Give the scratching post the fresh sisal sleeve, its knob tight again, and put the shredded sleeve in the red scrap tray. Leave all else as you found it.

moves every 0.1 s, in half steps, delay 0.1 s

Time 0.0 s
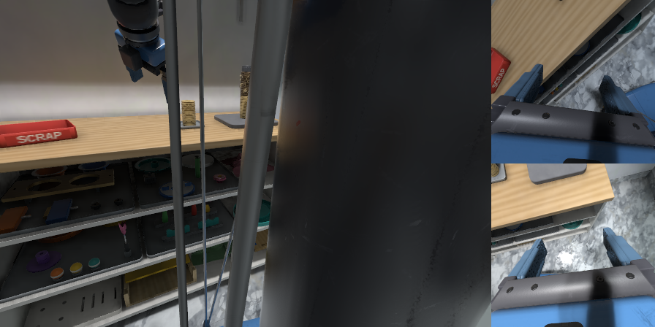C522 R548500438483578560592491538094e568467325 L445513395487576564585542468094e470459280

hold
B502499500
B507498500
B513497500
B520495500
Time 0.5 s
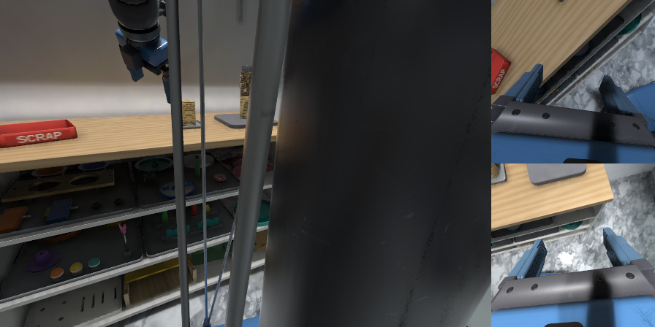C522 R548500440483578560592491537094e568467326 L445512396487575564585542468094e470459281

B526493500
B531491500
B535490500
B538489500
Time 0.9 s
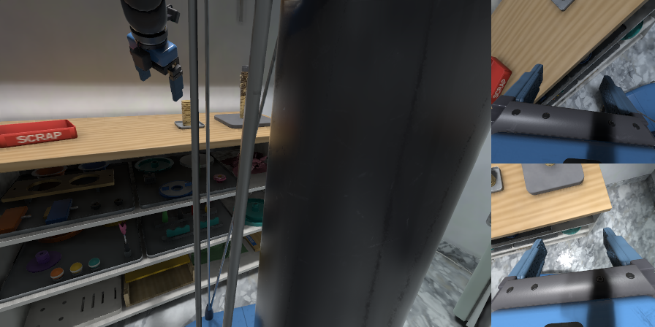C522 R548500453483578560592491537094e568467337 L445513409487576564585542468094e470459292

B540489500
B541489500
B541489500
B540489500
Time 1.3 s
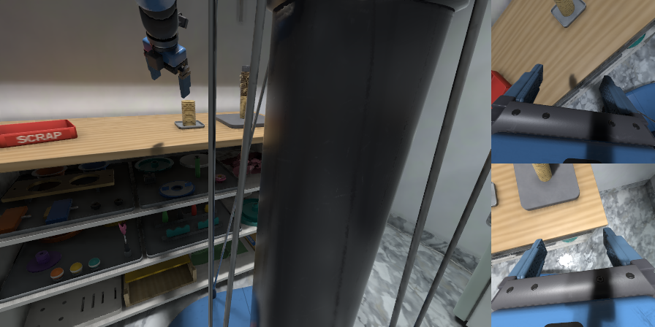C522 R548500469483578560592491538094e568467356 L446512426487576564585542468094e470459310

B538489500
B534490500
B530492500
B525494500
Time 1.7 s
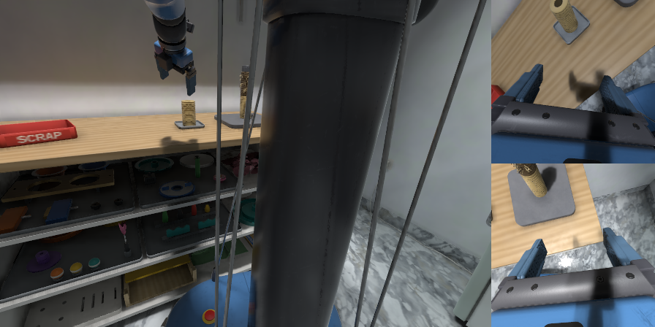C522 R549501489483579559592491538094e569467373 L446513445487576564585542468094e470459328

B518495500
B512496500
hold
hold
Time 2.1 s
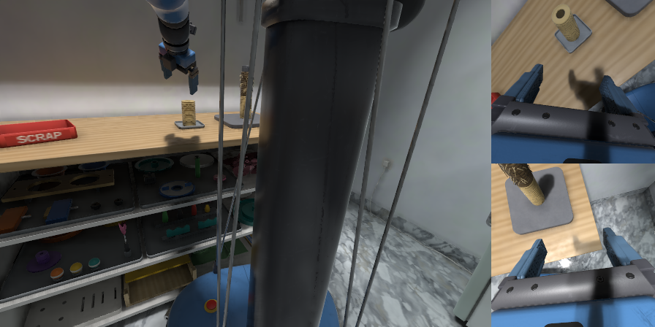C522 R549501496483579559592491538094e569467382 L446513453487576564585541468094e471459337

hold
hold
hold
hold
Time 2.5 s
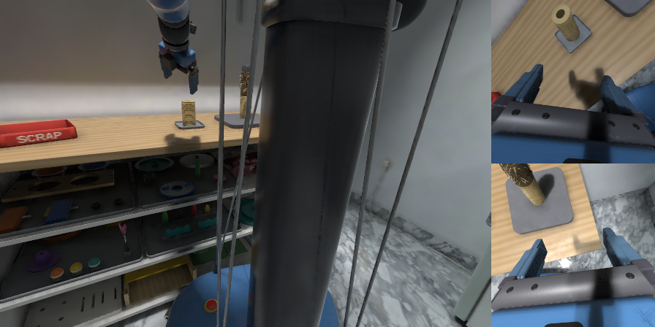C522 R549500495483578560592491537094e569467382 L446512452487576564585542468094e471459337

R485498515494498497500
R468492528489494496500
R451486546481492492500
R438484557475490491500
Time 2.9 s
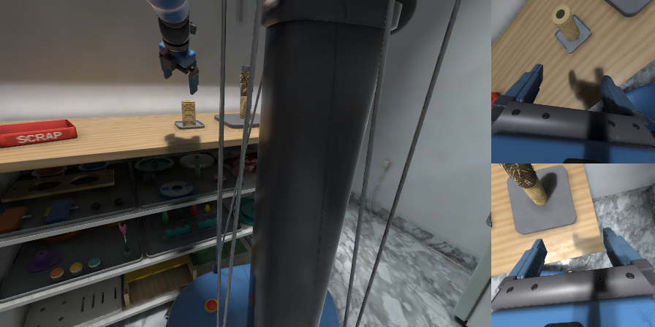C522 R544499500484582554591491541094e569468389 L446513452487576564585542468094e471459337

R428482566471490490500
R426482567472490488500
R426480567472488488500
R426478567471490490500
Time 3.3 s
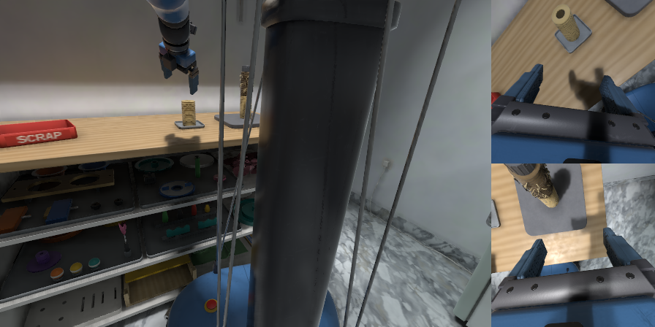C522 R528496514488593535587493549094e562469419 L446513452487576564585542468094e471459337

R426478565471492490500
R426478565472492488500
R429478564474490489500
R436478559476492489500
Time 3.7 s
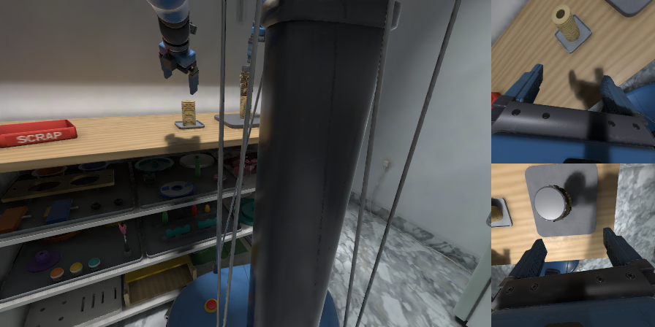C522 R514492527493599515583497555094e548458448 L446513452487576564585542468094e471459337

R451484546481496492500
R466488530489496494500
R483494513494498497500
hold
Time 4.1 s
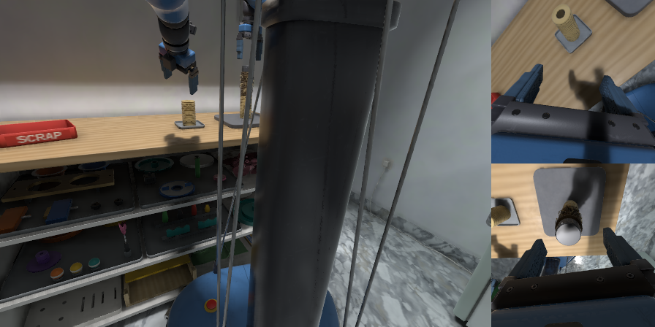C522 R502488538501600500580500559094e537442466 L446513452487576564585542468094e471459337

hold
R502500500
R500502500
R495514495500498500500
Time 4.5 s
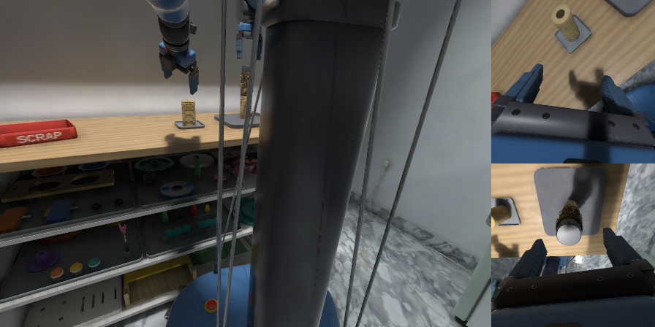C522 R502488538500600500581500559094e536441467 L446513452487576564585542468094e471459337

R492526490
R496536491502498500500
R499540496502498500460
R500538498500500500460
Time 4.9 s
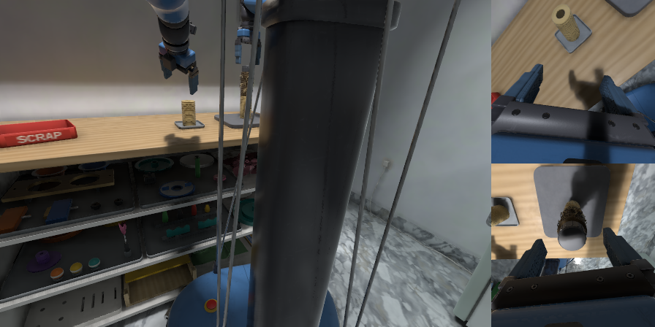C522 R501494536500600500580500560094e536442465 L446513452487576564585542468094e471459337

R500532500500500502460
R500518500
R500506500500500500460
R500500500500500500466
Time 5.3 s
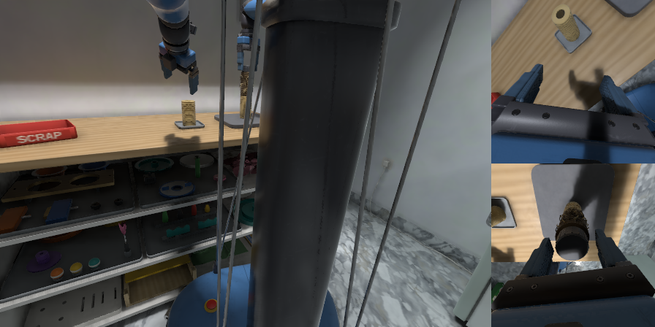C522 R501500536500600500580500560070e537443465 L446513452487576564585542468094e471459337

hold
hold
hold
hold
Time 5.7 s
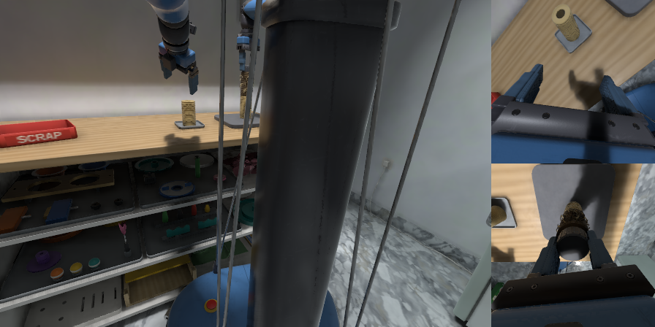C522 R501500536499600500580501561046e537443465 L446513452487576564585542468094e471459337

hold
R502498500502454498500
R502498500502408498500
R502498500502392500500
R502498500502390500500
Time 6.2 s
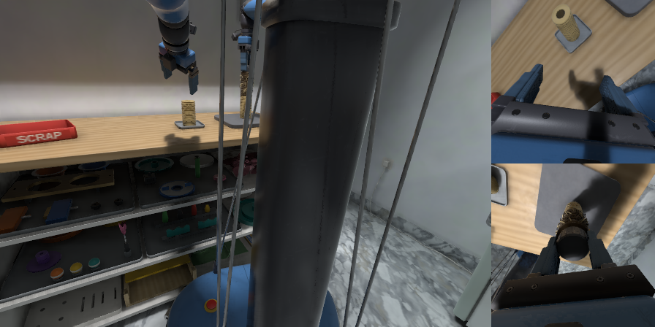C522 R500500536500600500546501589046e537443465 L446513452487576564585542468094e471459337

R502498500502390500500
R502498500502390500500
R502498502502390500500
R502498502502390500500
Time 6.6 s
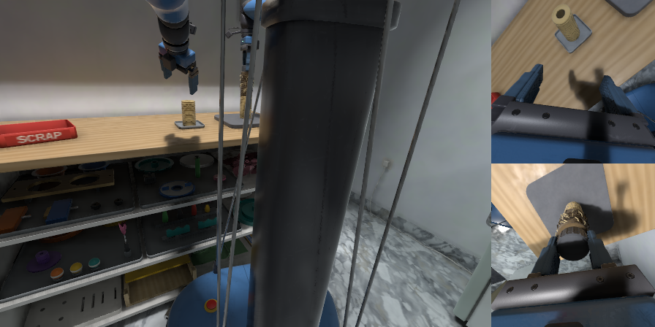C522 R500500536500600499475501597046e536443465 L446513452487576564585542468094e471459337

R502498502502390500500
R502498502502390500500
R502498502502390500500
R502498502502390502500
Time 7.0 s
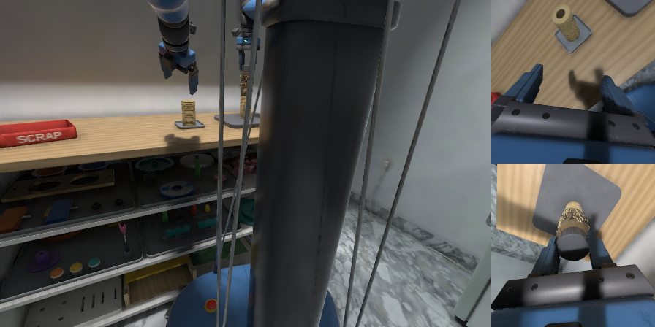C522 R501500536500600500411501546046e536443465 L446513452487576564585542468094e471459337

R502498502502390502500
R502498502500390502500
R502498502500390502500
R502498502500390502500
